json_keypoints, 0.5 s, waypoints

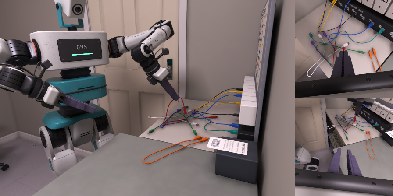R 362 -94 967, 13 83 -54, 99 -15 1, 19. L 482 259 957, 19 59 -79, 95 -31 0, 3. Base. Camera 1013 -391 1193, -71 64 -27, 68 73 -4
{"right": {"points": [346.4, -193.7, 1032.3, 342.8, -91.1, 967.2, 381.5, -97.1, 967.4]}, "left": {"points": [459.6, 188.3, 1051.8, 493.0, 255.3, 957.4, 471.6, 262.3, 957.5]}, "base": [0.0, 0.0, 0.000]}

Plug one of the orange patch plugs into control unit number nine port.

{"right": {"points": [346.5, -193.7, 1032.4, 342.9, -91.1, 967.3, 381.6, -97.1, 967.5]}, "left": {"points": [462.0, 176.9, 1051.2, 493.1, 244.8, 956.8, 474.0, 250.7, 956.9]}, "base": [0.0, 0.1, 0.000]}
